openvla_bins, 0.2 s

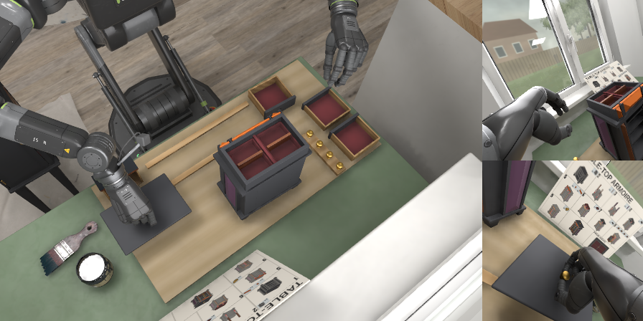R -243 132 1082, -1 42 91, 60 73 -33, 5, tips 17 33 106, 18 62 108, 6 45 65, -10 41 59, -21 38 54. L 205 -189 977, -20 86 47, -25 -50 83, 24, tips 15 -27 124, 24 -66 126, 6 -67 126, -9 -40 66, -21 -39 60. Base. Camera 1887, 1 -43 -90

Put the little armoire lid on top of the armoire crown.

131 116 106 128 128 129 4 128 128 128 128 128 128 128 128 128 128 128 128 128 128 128 128 128 128 128 128 128 65 128 128 128 128 128 128 128 128 128 128 128 128 128 128 128 128 128 128
